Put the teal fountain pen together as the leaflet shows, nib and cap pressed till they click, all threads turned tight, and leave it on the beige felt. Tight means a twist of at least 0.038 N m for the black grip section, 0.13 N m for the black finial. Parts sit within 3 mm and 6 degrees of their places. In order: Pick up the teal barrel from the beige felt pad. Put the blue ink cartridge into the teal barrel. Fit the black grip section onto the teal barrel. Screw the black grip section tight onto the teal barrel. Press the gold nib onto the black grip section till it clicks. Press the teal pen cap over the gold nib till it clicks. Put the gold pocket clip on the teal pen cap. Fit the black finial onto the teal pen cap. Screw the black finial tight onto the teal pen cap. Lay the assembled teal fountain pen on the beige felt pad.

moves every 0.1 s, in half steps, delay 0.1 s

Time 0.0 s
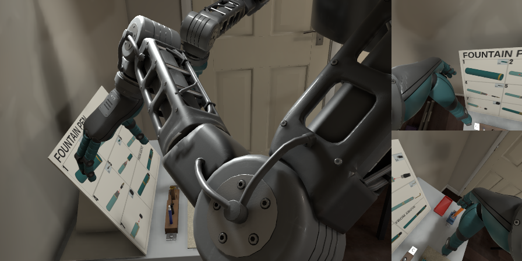C527 R490584465491599487487511598096t515488623i521606624m504606625r487607622e544521522 L458577384501596529583483553096t515512623i521394624m504394625r487393622e513550302

hold
R500494500 L500494500
R500480500e500482500 L500480500e500482500
R500464500e500464500 L500462500e500464500
R500454500e500454500 L499452501e500454500
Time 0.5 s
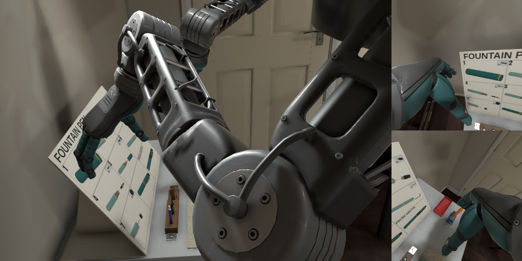C527 R490581465491599487487511598096t515488623i521606624m504606625r487607622e544520522 L458574383501596529583483553096t515512623i521394624m504394625r487393622e513549302

R500454500e500456500 L500456500e500456500
R500462500e500460500 L500464500e501458499
R500480500e500474500 L500480500e501472499
hold
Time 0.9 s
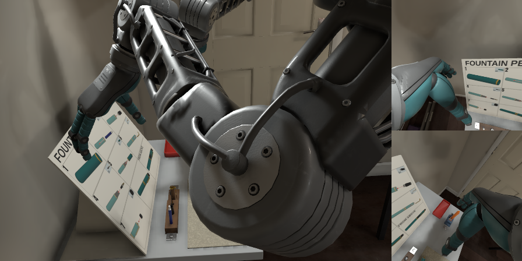C527 R490572465491599487487511598096t515488623i521606624m504606625r487607622e544510522 L458565384501596529583483553096t515512623i521394624m504394625r487393622e513539302

hold
hold
hold
hold
B500494500
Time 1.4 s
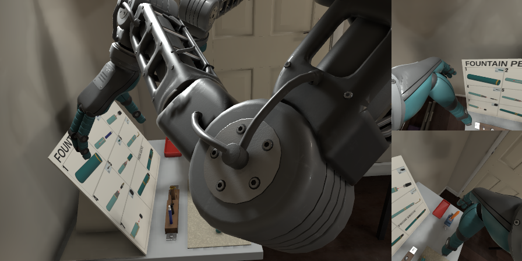C527 R490572465491599487487511598096t515488623i521606624m504606625r487607622e544509522 L458566384501596529583483553096t515512623i521394624m504394625r487393622e513538302

B500480500
B500464500
B500453500
B499450500
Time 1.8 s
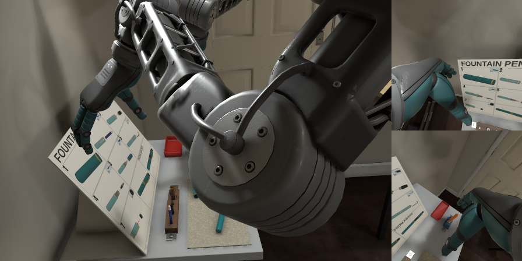C527 R490573469491599487487512598096t515488623i521606624m504606625r487607622e544509529 L457565388501596528583483553096t515512623i521394624m504394625r487393622e513538309

B499456500
B500469500
B500486500
hold
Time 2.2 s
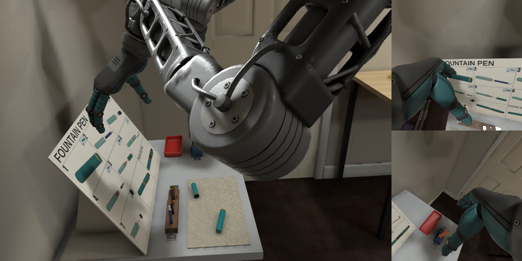C527 R489572491491599487487511598096t515488623i521606624m504606625r487607622e544509548 L457566410501596529583483553096t515512623i521394624m504394625r487393622e513538328

hold
R499500499
hold
hold
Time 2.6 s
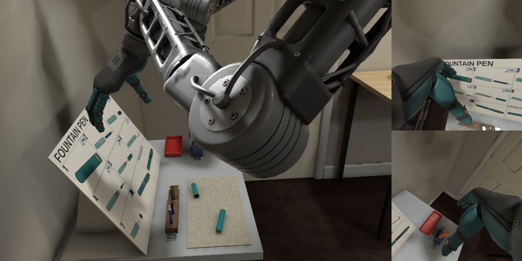C527 R489572490491599487486512598096t515488623i521606624m504606625r487607622e544509548 L457565409501596528583483553096t515512623i521394624m504394625r487393622e513538328

hold
hold
E502500
E518501
E548502
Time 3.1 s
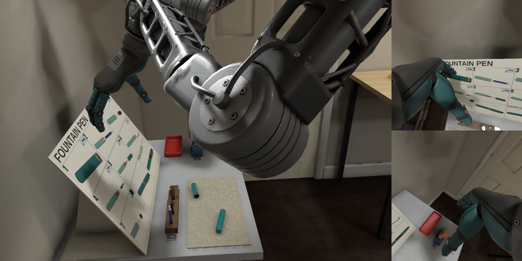C527 R489572491491599487487511598096t515488623i521606624m504606625r487607622e544509548 L457565410501596529583483553096t515512623i521394624m504394625r487393622e513538328

E581503
E606504
E612504
E598504
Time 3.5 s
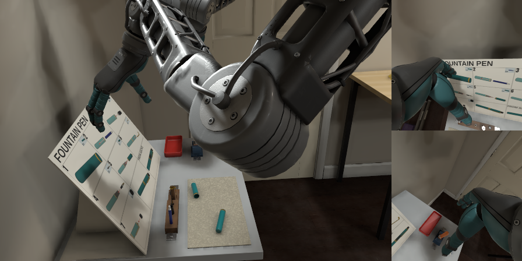C527 R489572491491599487487511598096t515488623i521606624m504606625r487607622e544509548 L457565410501596529583483553096t515512623i521394624m504394625r487393622e513538328

E566502
hold
hold
hold
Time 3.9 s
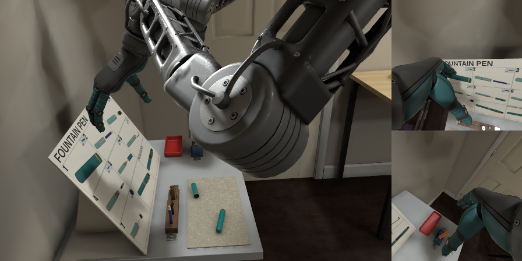C527 R489572491491599487487511598096t515488623i521606624m504606625r487607622e544509548 L457565410501596529583483553096t515512623i521394624m504394625r487393622e513538328

hold
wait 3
Li499500500m500504500
Li498500500m500524497r500516501
Li496500500m501550480r500543492
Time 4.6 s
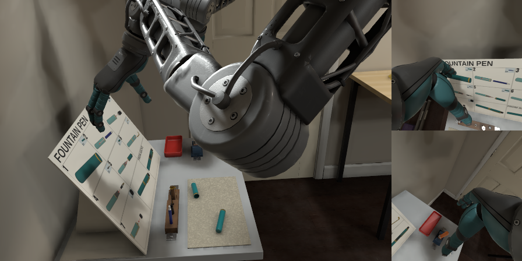C527 R489572491491599487487511598096t515488623i521606624m504606625r487607622e544509548 L457565410501596529583483553096t515512623i521394624m504395625r487393622e513538328

Li495500500m502554456r502562465
Lm502533457r503547448
Lm501511475
Lm500502493r501503481
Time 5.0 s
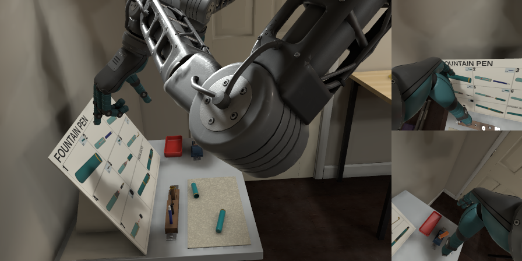C527 R489572491491599487487511598096t515488623i521606624m504606625r487607622e544509548 L457565410501596529583483553072t515512623i516396624m506454585r489458588e513538328

Lm500501495r500499492
hold
Ri499500500m500496500
Ri497500500m500476497r500484501
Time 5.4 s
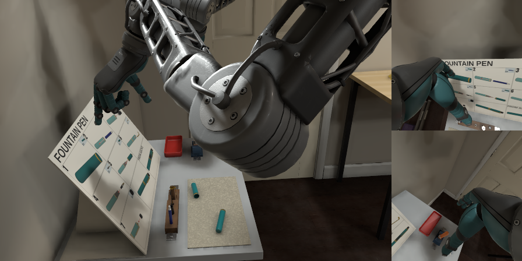C527 R489572491491599487487511598096t515488623i521606624m504606625r487607622e544509548 L457565410501596529583483553071t515512623i515396624m506456575r490460567e513538328

Ri496500500m501450480r500456492
Ri495500500m502446456r502438465
Rm502467457r503454448
Rm501489475
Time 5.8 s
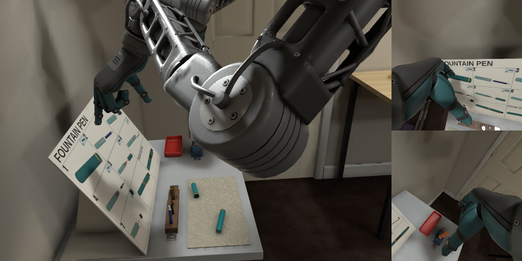C527 R489572491491599487487511598082t515488623i518605624m505565613r487573618e544509548 L457565410501596529583483553071t515512623i515396624m506456574r490460566e513538328

Rm500498493r501497481
Rm500499495r500500492
hold
hold
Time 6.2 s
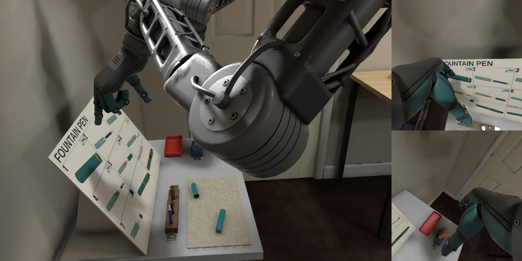C527 R489572491491599487487511598072t515488623i515605624m506544578r490540570e544509548 L457565410501596529583483553071t515512623i515396624m506456574r490460566e513538328

hold
hold
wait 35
R501510484508474499500t500511501i500484500 L539522490503512506500t500488501i500512501
R501522465514448498500t500512501i500483498 L576544482506524509500
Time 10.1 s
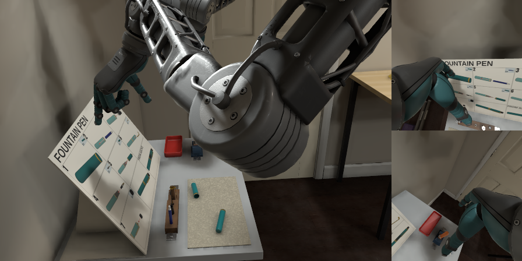C527 R489572491491599488485511598071t515488623i515605624m506544574r490540566e544509548 L457565410501596529584484552070t515512623i515397625m506456574r490460566e513538328

R505530453516436497500t500513500i500485494 L599558472506530511500t500488500i500512498
R501526455518436499500t500510496i501486484 L593554475506530513500t500491496i500510489e568500416
R500524460518436499500t500511490i501488486 L592554477506530513500t500488489i501512482e566490419
R503528457518436497500t500512484i501490491 L594556477506530511500t501488484i501510486e567486424
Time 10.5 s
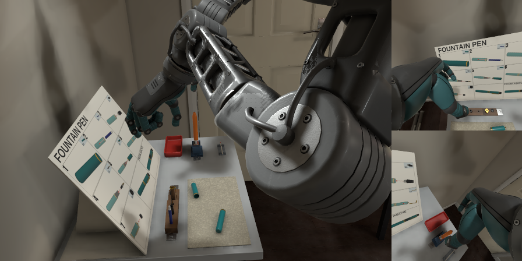C527 R490577483496600496448501585044t515504623i515582617m506544574r490540566e542514545 L475575405499595532593489535047t515497623i515414622m506456574r490460566e526540313

R503528457516436497500t501510486i501491497 L595556477506530511500t501490487i501510493e570482430
R503526457516438499500t501511492i501495500 L594554477506530511500t501488492i501511498e568476434
R504526459516438499500t501510497i501495500 L594554477506530511500t501490497i501505499e565472441
R503528457518436497500t501510499 L594554477508530511500t500496499i500504500e562470447
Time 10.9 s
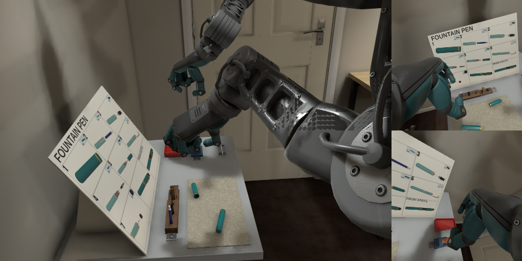C527 R490583473496600508412493548022t516520607i517570608m506544574r490540566e541517543 L497588400498593536599498511021t517480607i517430608m506456574r490460566e540537298

R503528457518436497500t500506498i501492497m500500499r500501499 L592556477506530511500e557472454
R503526457516436497500t500498500i500497500m500499500r500501500 L584560478502530512500t500501500e548476468
R504526459516436497500t500500501m500500501 L564568484493526509500t500498500i500501500e528492487
R502528459516436499500t501501501m500500501r500500501 L539574490485522506500t500497500e509510507
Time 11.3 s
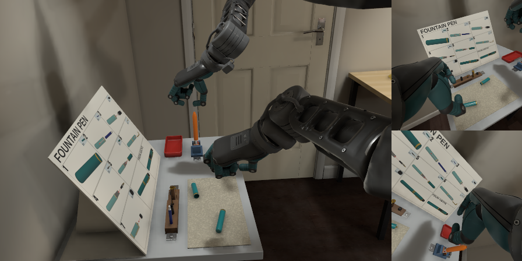C527 R491589465492598518400492502013t517525606i518564607m506543574r490541565e539519542 L515601395499592538599506489018t517477606i517432608m506456574r490460566e552531289

R501530457516436499500t501504500 L506570499478514503500t500497499i501505498m500500499e490528526
R501530455514436500500t501511496i502489495m500500498r500500499 L483564505474508500500t500498500i500501500m500500501e476536538
R499530456514438502500t500501500i499500500m500501500r500499500 L465558508470502501500i500499500m500500501e469540547
R495530458512442502500i500503501m500500501 L461554508469500499500e466540552
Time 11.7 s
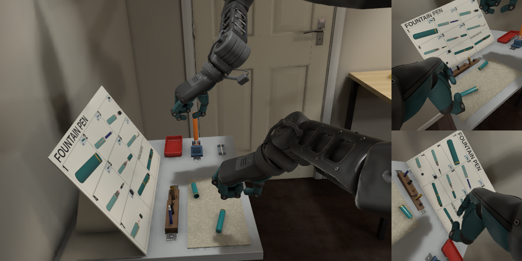C527 R491595456482595524410494456004t518533605i519560606m506543573r490541566e537519541 L516615395500597523598505479013t517474606i517434607m506457574r490460566e551536293

R496528462511450502500i499506502m500500501r500500501 L463554508471500499500e468536554
R495524466509458503500 L467552507474500500500
R495524466507460503500 L477546506482500501500
R493526467507462505500 L486538502490500500500
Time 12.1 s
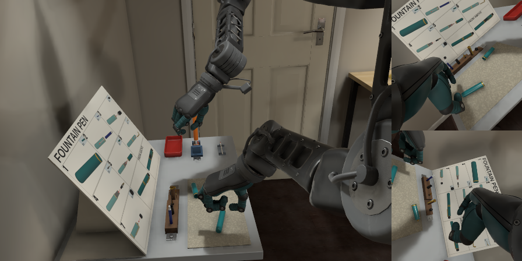C527 R489601448471593523431497427011t518529606i518565608m506543574r490540566e533521539 L508627395500600503598501478014t517473606i517432607m506457575r490460566e545543304

R490526465505462505500 L494536499
R488528463505462505500e471504480 L498532500498500500500
R486530462505462507500e466504479 L502522502
R484530462503462508500
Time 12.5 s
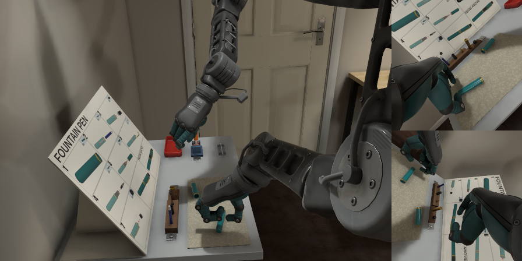C527 R487607440462591518454499411011t518529607i518565608m506543574r490540567e528522535 L507634396500600500598500478014t517473606i517432607m506457575r490460566e544546308

R483530460503462508500
R484530462503462508500
R484532464503464506500
R487536472503468506500
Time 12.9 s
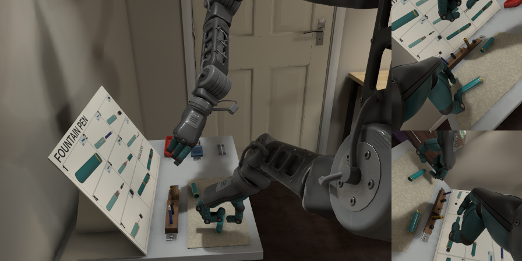C527 R483613432453588509481499402011t518529607i518565608m506543574r490540567e521524530 L507634396500600500598500478014t517473606i517432607m506457575r490460566e544547309

R491538481503480504500
R496536490500492502500
R500522498
hold
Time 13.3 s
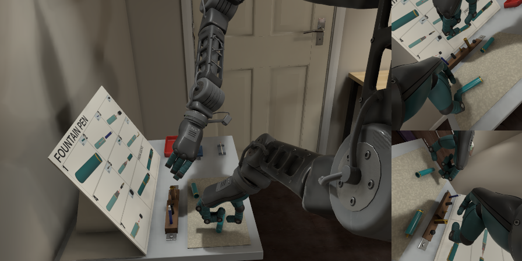C527 R481620428450586504493500400011t518529607i518565608m506543574r490540567e518527525 L507634396500600500598500478014t517473606i517432607m506457575r490460566e544547309

R500500502
hold
L500502502
L502510524
L506518548e493522542
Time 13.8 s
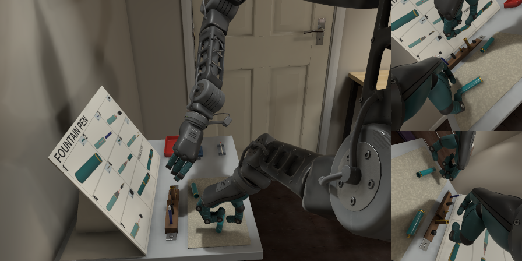C527 R482621428450586503493500400011t518529607i518565608m506543574r490540567e519527525 L507634396500600500598500478014t517473606i517432607m506457575r490460566e544547309

L507522558500502500500
L505526546
L502528526
L502526510
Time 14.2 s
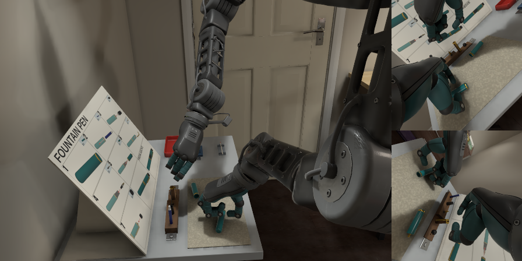C527 R481621428450586504493500400011t518529607i518565608m506543574r490540567e519527525 L508639405500600500597500477014t517473606i517432607m506456575r490460566e543551318

L500516500
hold
hold
Lt501495500i500504501
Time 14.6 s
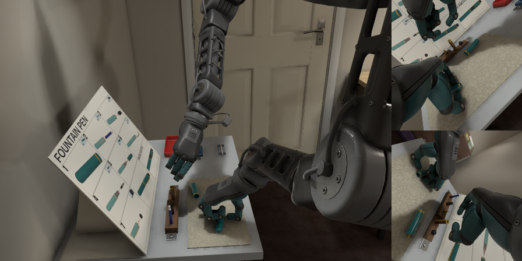C527 R481621428450586504493500400011t518529607i518565608m506543574r490540567e519527525 L509642407500600500597500477014t517473606i517433607m506457575r490460566e544552321

hold
Li501504501
L502504498i500505500
Lt500499500i500505500
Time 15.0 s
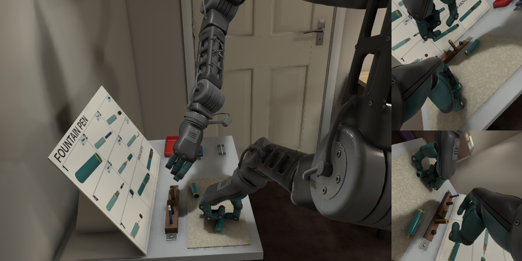C527 R481621428450586504493500400011t518529607i518565608m506543574r490540567e519527525 L508642407500600500597500477007t518469606i518436607m506457575r490460566e544552321

Lt500499500
Lt500497500i501504501
Li501504501
Lt500500499i500501500m500500499
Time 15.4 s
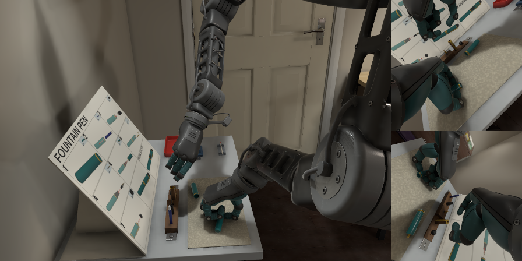C527 R481621428450586504493500400011t518529607i518565608m506543574r490540567e519527525 L508642407500600500597500477004t518468606i518440607m506457575r490460566e544552321

Lt500498498i500502498m500500497r500500498
Lt500495497i500504497r500500497
Lt501495498m500500497r500500497
Li501504499m500500497r500500497
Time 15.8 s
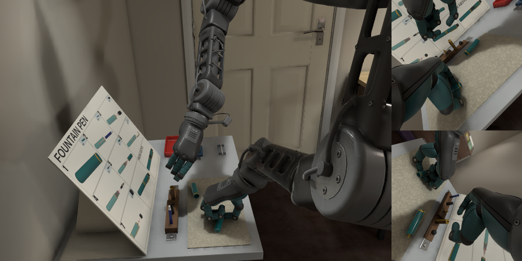C527 R482621428450586504493500400011t518529607i518565608m506543574r490540567e519527525 L508642407500600500597500477003t517467606i518441606m506456572r490460564e544552321

Lm500500497r500500497
Lm500500497r500500497
Lt500496498i500505499m500500497r500499497
L502502500e524506500
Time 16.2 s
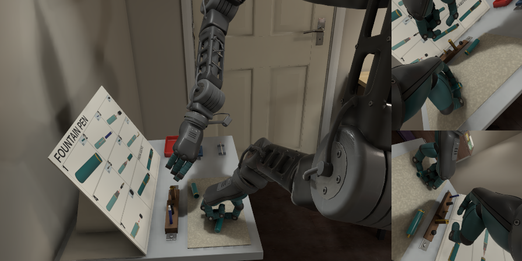C527 R481621428450586504493500400011t518529607i518565608m506543574r490540567e519527525 L508642407500600500597500477002t518466606i519441607m506456568r490459560e544552321

Lm500500497r500499497e553514504
L502502500e568516507
Lm500500497r500499498e571516511
Le571514515
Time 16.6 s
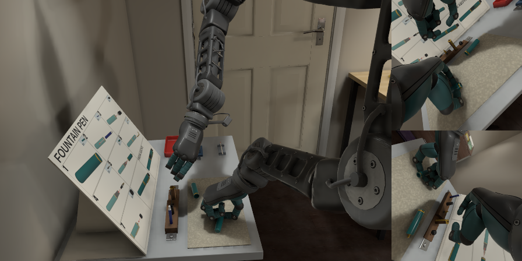C527 R481621428450586504493500400011t518529607i518565608m506543574r490540567e519527525 L508642407500600500597500477002t518466606i518441607m506456565r490458557e552555321

Le572512521
Lm500499499r500499500e573508527
L500502500500500500500e572506531
Le569504536
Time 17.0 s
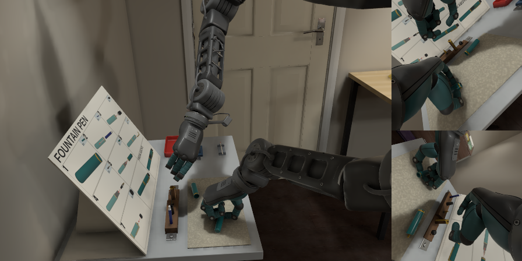C527 R481621428450586504493500400011t518529607i518565608m506543574r490540567e519527525 L509642407500600500597500477003t518466606i518441607m506456563r490457556e567557325

Le567502540
Le566500544
L500498498e557498541
L500482498e537496518
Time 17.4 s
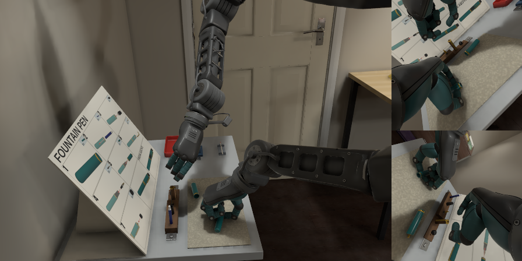C527 R482621428450586503493500400011t518529607i518565608m506543574r490540567e519527524 L509642407500600500597500477003t518466606i518442607m506455563r490457556e581557333

L500464498506498501500
L502456498522494500500
L508462497536492500500
L510470498546490499500
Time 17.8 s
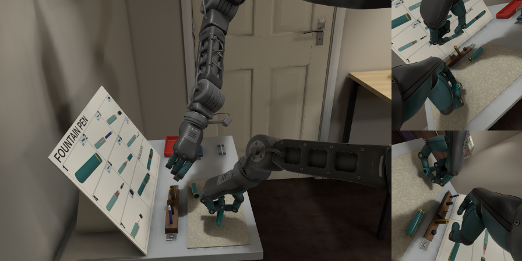C527 R481621428450586504493500400011t518529607i518565608m506543574r490540567e519527525 L509635407500599510598502480003t518466606i518441608m506455563r490457556e587556333

L510474498550490498500
L510476498553488500500
L510478498553488500500
L512484500553488500500
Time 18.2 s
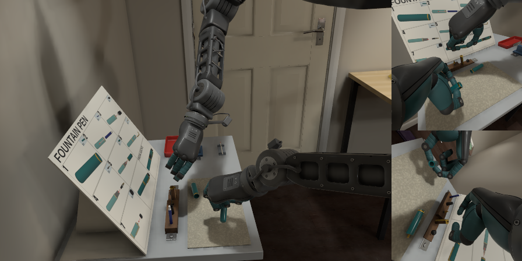C527 R481621428450586503493500400011t518529607i518565608m506543574r490540567e519527525 L511629408498589545599507489003t518466606i518441608m506455563r490457556e592552324

L510486500553490500500
L511490502553490500500
L511494502549490500500
L511496502546490499500
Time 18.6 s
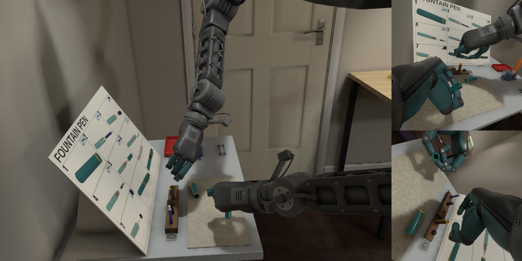C527 R482621428450586503493500400011t518529607i518565608m506543574r490540567e519527525 L513626409494567574600509500003t518466606i518441608m506455563r490457556e596549321

R501500492 L511500504544490499500
R503496465501506506500 L509504505544490499500
R503494441502512514500e499540456 L509506507544490499500
R506494426503516516500 L511508504542492499500
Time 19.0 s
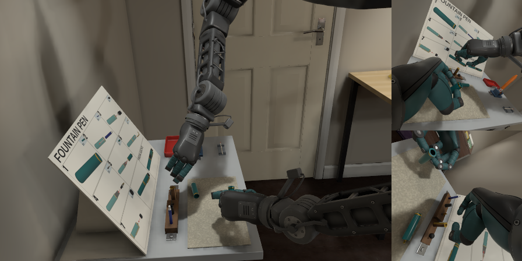C527 R482620424448585505490500400011t518529607i518565608m506543574r490540567e518529523 L515625411489540591599506509003t518466606i518441608m506455563r490457556e595551324

R504494426503516516500 L513508504543492501500e484518539
R505498428502516514500 L511510506543490501500
R500502435502514514500 L511512508540492500500
R498510448502508510500 L505512507528494500500
